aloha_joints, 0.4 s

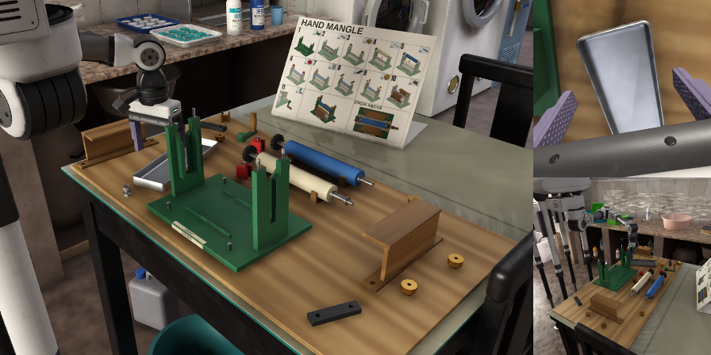R joints -98 93 100 125 93 80 133, 555 234 85, 0 0 -100, -34 94 0, 106. Torso joints 662. Base. Camera 9 -705 609, 59 64 -49, 73 -68 0
[-1.716, 1.617, 1.750, 2.177, 1.632, 1.397, 2.327, 0.96, 0.662, 0.000, 0.000, 0.000]

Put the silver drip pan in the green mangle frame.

[-1.586, 1.584, 1.773, 1.979, 1.647, 1.375, 2.381, 0.96, 0.662, 0.000, 0.000, 0.000]
